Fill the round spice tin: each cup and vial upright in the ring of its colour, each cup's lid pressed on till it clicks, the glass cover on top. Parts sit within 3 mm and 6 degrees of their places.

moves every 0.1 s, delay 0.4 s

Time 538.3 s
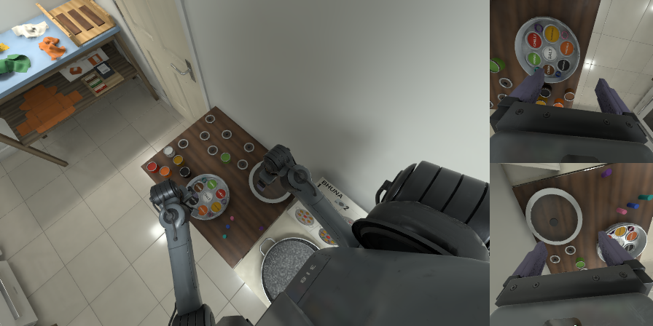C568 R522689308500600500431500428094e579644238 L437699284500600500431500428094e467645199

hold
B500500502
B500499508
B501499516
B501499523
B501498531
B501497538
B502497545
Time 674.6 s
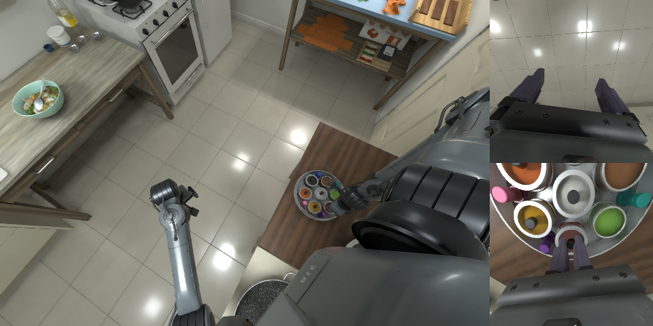C569 R597720283500600500576500565014e628585311 L440698283500600500431500428094e469644197

hold
R500500499
hold
R500498500
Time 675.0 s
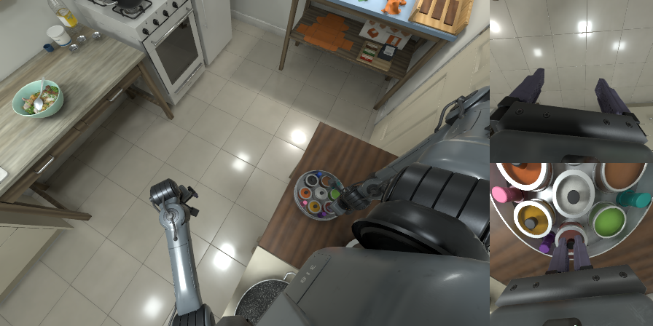C569 R597720283500600500576500565024e628585311 L440698282500600500431500428094e469644197

R500491500
R500483500
R501478500
R500477501
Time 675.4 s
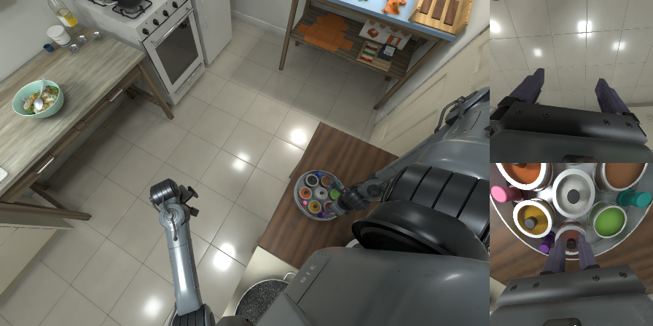C569 R597720283500600500576500565026e628585311 L440698282500600500431500428094e469644197

R500485500
hold
hold
hold
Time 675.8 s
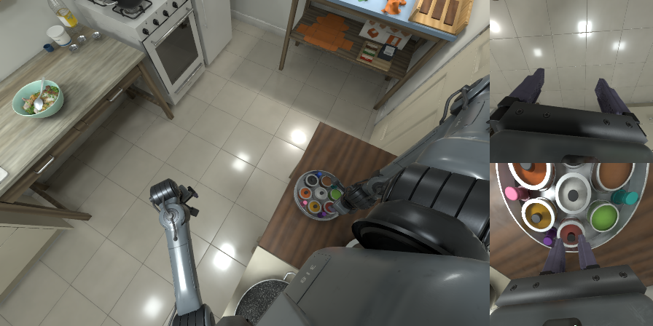C569 R597711283500600500576500565026e626577316 L440698282500600500431500428094e469644197

B500500499
B500500490
B500500473
B500500456
B500500445
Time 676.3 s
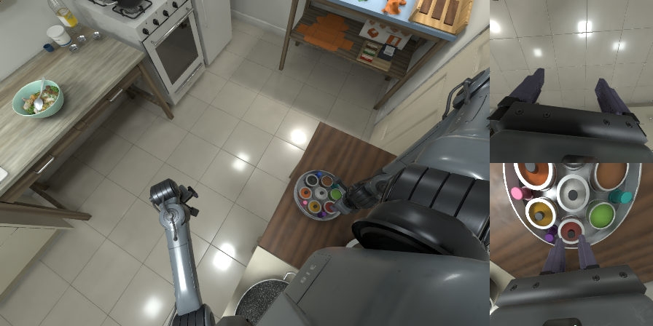C569 R597709283500600500576500565026e626576317 L440698282500600500431500428094e469644197

R500500500 B499500440
B499500443
R500500500 B500501453
B500501469
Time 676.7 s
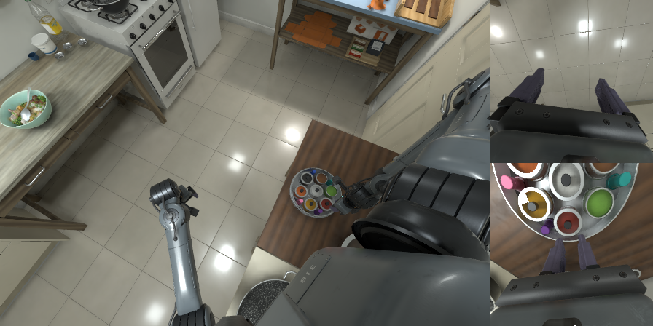C569 R602712277500600500579500561026e634578308 L445700285500600500427500431094e470646200

B500500487
hold
hold
hold
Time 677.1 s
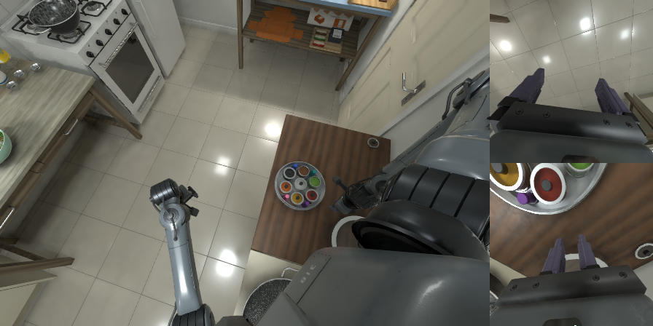C568 R599716283500600500578500563026e629582315 L442704286500600500429500430094e469650200

hold
hold
hold
R500489500
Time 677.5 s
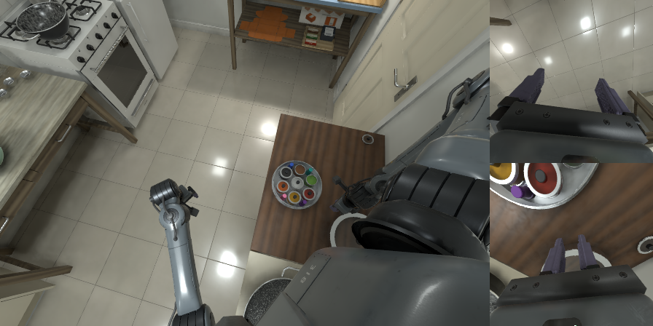C569 R597711282500600500577500564026e626577315 L439699283500600500430500429094e468645197

R501476500500500500506
R506466502
R511461503
R522464506
R533472510
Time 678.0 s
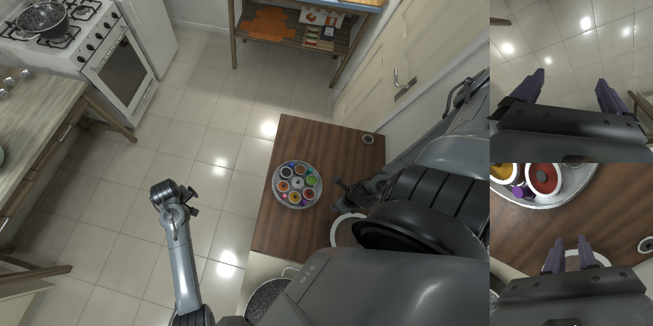C569 R597709281500600500577500564026e625576316 L440699283500600500430500429094e468645197

R541483512
R545492513
R547497513
R548499513
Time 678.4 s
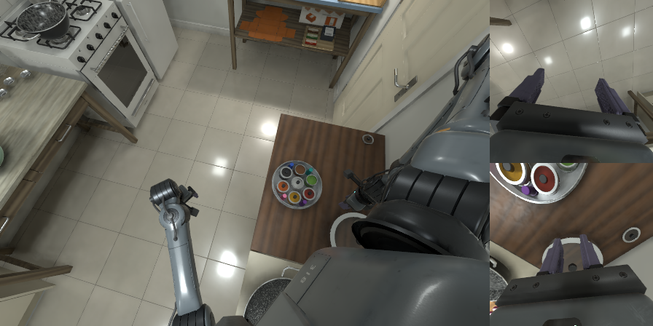C569 R604692283500600500577500564032e615558326 L439699283500600500430500429094e468645197

R547500513
R546500513
R545500513
R542500512
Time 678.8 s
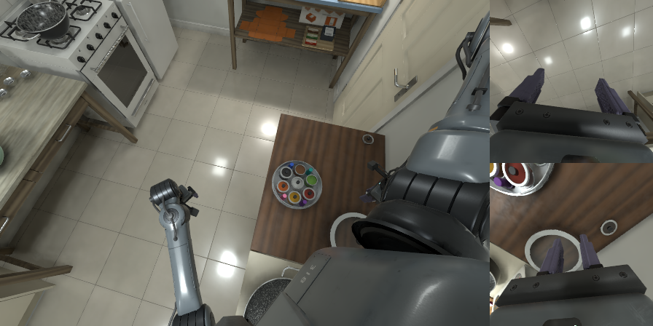C569 R621689288500600500577500564032e613555328 L440699283500600500430500429094e468645197

R535500509
R525500507
R513500504
R504500501
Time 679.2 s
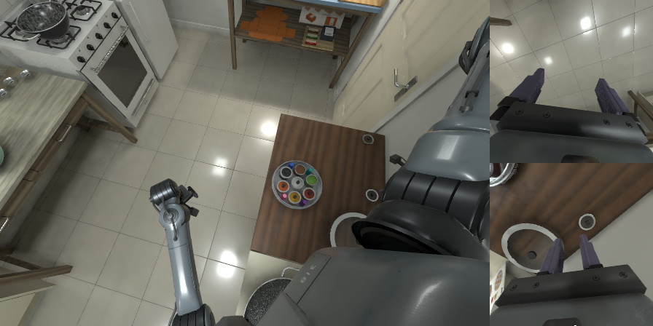C569 R642689294500600500577500564032e615557326 L440699283500600500430500429094e468645197

hold
hold
hold
R500504500e502501498 L500504500e500504500
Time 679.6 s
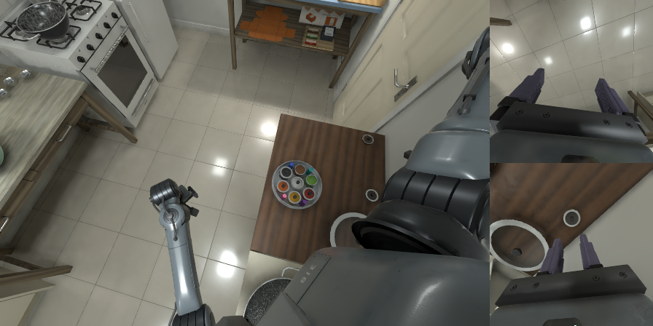C569 R653689297500600500577500564032e617559324 L440699283500600500430500429094e468645197

R500510500e502508498 L500510500e500510500
R500517500e500516500 L500517500e500517500
R500522500e501521500 L500522500e500520500
R500527500e503524498 L500526500e501521500
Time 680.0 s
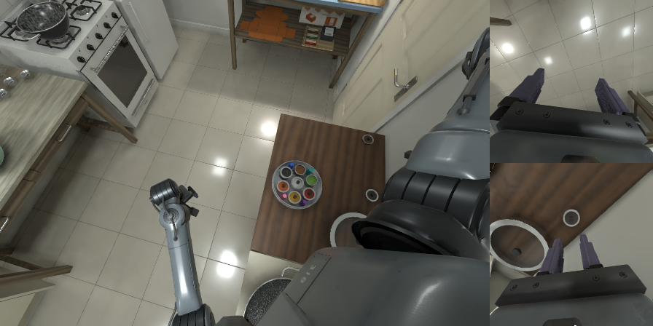C569 R653689297500600500577500564032e618560324 L439700283500600500430500429094e468646197

R500524500e502523499 L500524500e501520500
R500520500e500520500 L500521499e500520500
R500519500e500519500 L500519500e500520500
R500520500e500520500 L500519500e500520500
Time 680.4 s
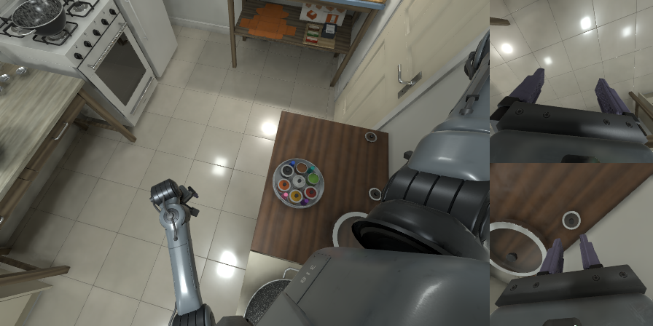C568 R657694300500600500576500565032e622564326 L444705283500600500431500428094e474649198

R500519500e500520500 L500519500e500520500
R500520500e500520500 L500521500e500520500
R500519500e500520500 L500519500e500520500
R500519500e500520500 L500519500e500520500
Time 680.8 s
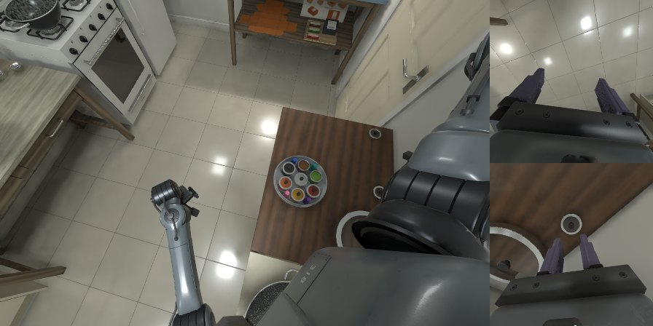C569 R655695295500600500577500564032e620564322 L442706280500600500430500428094e471650195

R500519500e500520500 L500519500e500520500
R500518500e499519501 L500518500e500520500
R500513500e497516502 L500513500e499520500
R500506500 L500506500
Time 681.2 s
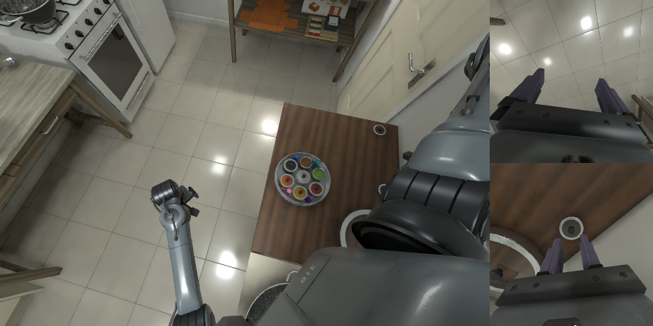C568 R652692298500600500577500564032e617560325 L438702284500600500430500428094e468646198

L500501500
hold
hold
hold
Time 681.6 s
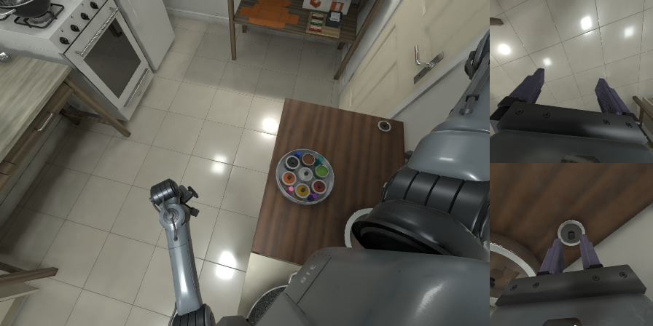C569 R654690299500600500576500564032e619559326 L441701284500600500430500428094e470646198

R499511500
R499520500
R500519500
R500514500500500500476
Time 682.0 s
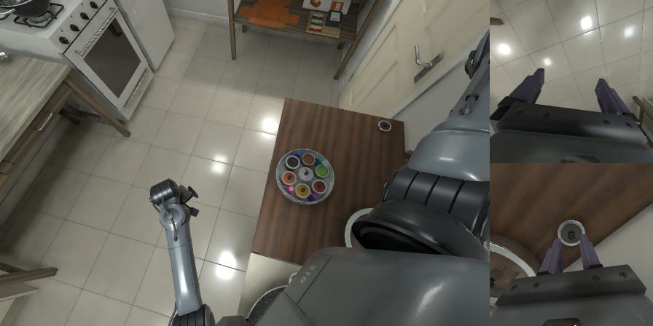C569 R654689299500600500576500564032e619559326 L441700284500600500430500428094e470646198

R500508501
R500503500
hold
hold
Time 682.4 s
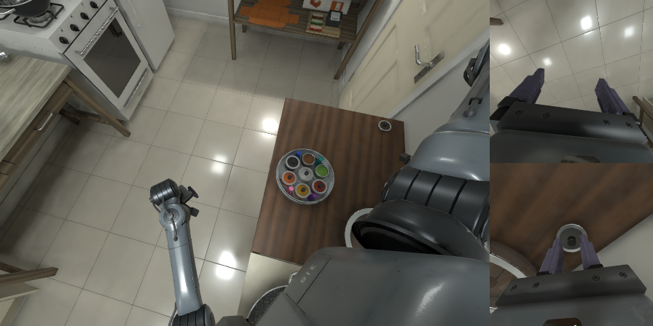C569 R654696299500600500576500564032e622564324 L441700284500600500430500428094e470646198

hold
hold
R500501500500500500494
hold
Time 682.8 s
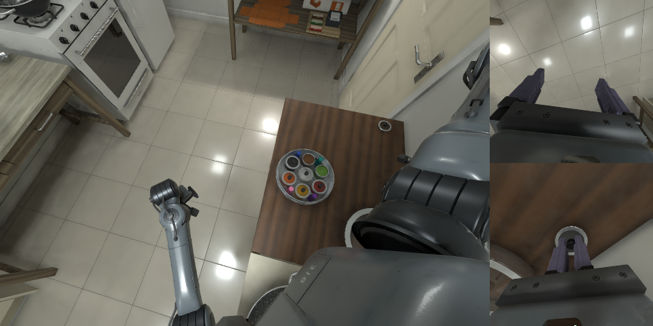C569 R654697299500600500576500564015e622564323 L441700284500600500430500428094e470646198

hold
R500488500
R498474501
R491464504
R481462507
R468469511
R457480515
